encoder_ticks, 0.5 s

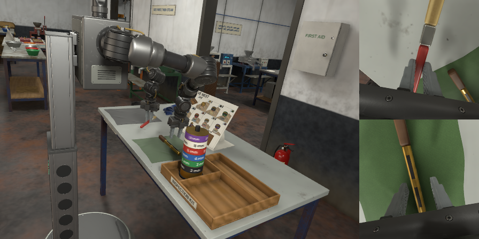R joints 81 5 -124 88 -44 -5 79, 468 -24 78, -1 19 -98, 100 6 0, 40. L joints 77 30 -116 112 -63 -22 34, 399 215 88, 0 0 -100, 71 -71 0, 15. Torso joints 884. Base. Camera -175 -1183 654, 47 82 -34, 88 -45 12
2974,2099,632,3044,1549,1991,2944,40,2922,2390,724,3319,1334,1793,2433,15,884,0,0,2048

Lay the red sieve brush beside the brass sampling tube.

2997,2138,634,3029,1502,2019,2902,37,2914,2261,775,3206,1291,1843,2703,0,884,0,0,2048
